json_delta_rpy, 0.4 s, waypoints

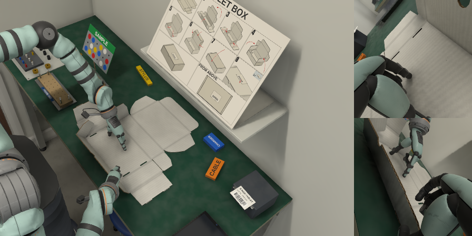R 335 -145 45, 24 19 -95, 75 58 31, 28, tips 13 11 90, 13 67 91, 5 36 62. L 452 26 12, 0 -1 -100, -10 100 -1, 56, tips 12 8 104, 12 -85 105, 5 -36 62. Base. Camera 11 -763 1216, 45 47 -76, 77 -63 6

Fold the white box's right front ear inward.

{"right": {"position": {"x": 15.0, "y": 0.4, "z": -19.9}, "rotation": {"roll": 0.0, "pitch": 0.0, "yaw": -2.5}, "grip": 0.35, "thumb": {"thumb_x": -0.1, "thumb_y": 0.1, "thumb_z": 0.0}, "index": {"index_x": 0.0, "index_y": 0.4, "index_z": 0.0}, "middle": {"middle_x": 0.0, "middle_y": 0.0, "middle_z": 0.2}}, "left": {"position": {"x": -0.6, "y": 0.9, "z": -8.4}, "rotation": {"roll": 0.4, "pitch": 0.2, "yaw": -0.1}, "grip": 0.51, "thumb": {"thumb_x": 2.1, "thumb_y": -5.1, "thumb_z": 1.0}, "index": {"index_x": 1.6, "index_y": 0.3, "index_z": 0.3}, "middle": {"middle_x": 0.0, "middle_y": -0.1, "middle_z": -0.4}}, "base": {"forward": -0.1, "left": 0.1, "turn_left": 0.0}}
